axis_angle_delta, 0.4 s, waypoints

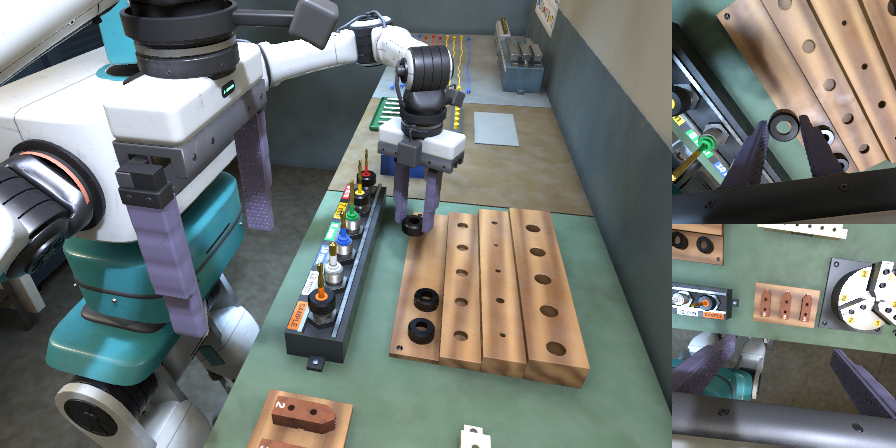R 307 -256 328, 0 0 -100, 0 -100 0, 128. L 432 152 120, 1 0 -100, 93 -38 0, 42. Base. Camera 479 -535 581, -22 79 -57, 97 25 -2

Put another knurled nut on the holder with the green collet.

right position: 0.0 0.0 0.0
left position: -6.3 1.5 7.0; rotation: 0.00 0.01 1.00 25.7; gripper: 3.3
base: 0.0 0.0 0.0
